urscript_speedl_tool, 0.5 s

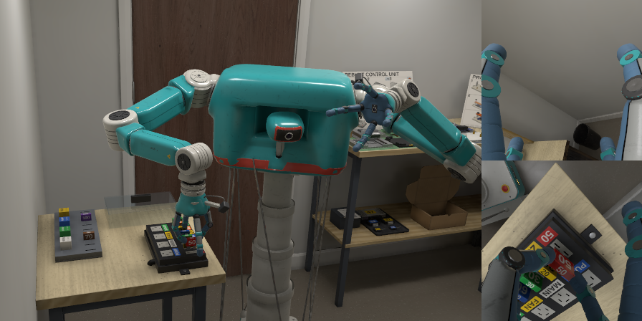R -93 628 1191, 0 100 0, -94 0 -33, 23, tips 0 -18 123, 77 0 122, 0 19 123, -78 0 121. L 279 286 1154, -67 11 -73, -73 5 68, 126, tips 0 73 123, 73 0 123, 0 -73 123, -73 0 123. Base. Camera 705, 2 33 94, 100 -5 0

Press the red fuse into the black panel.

speedl(in_tool([0.002, -0.003, 0.011, 0.00, -0.06, 0.02]), a=5) # right
rq_move(239) # right
set_thumb([0.000, 0.027, -0.027]) # right
set_index([0.000, 0.000, 0.000]) # right
set_middle([0.000, -0.030, -0.040]) # right
set_ring([-0.001, 0.000, -0.002]) # right
speedl(in_tool([0.000, 0.000, 0.000, 0.00, 0.00, 0.00]), a=5) # left
rq_move(0) # left
set_thumb([0.000, 0.000, 0.000]) # left
set_index([0.000, 0.000, 0.000]) # left
set_middle([0.000, 0.000, 0.000]) # left
set_ring([0.000, 0.000, 0.000]) # left
set_base([0.000, 0.000, 0.000])
